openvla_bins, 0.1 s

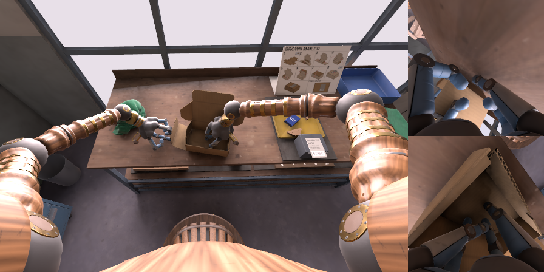R 57 18 1017, -25 46 85, -96 -25 -15, 0, tips 0 28 160, 34 6 190, -1 37 190, -33 2 190. L -204 15 1032, 70 47 54, -69 27 67, 15, tips 0 0 178, 34 0 132, 0 -35 132, -34 0 132. Base. Head -2 59. Camera 909, 0 -52 -85

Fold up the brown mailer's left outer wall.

128 128 128 128 128 128 0 128 128 128 128 128 128 128 128 128 129 129 128 136 129 127 128 128 128 19 128 128 128 128 128 128 128 128 128 128 128 128 128 128 128 128 128
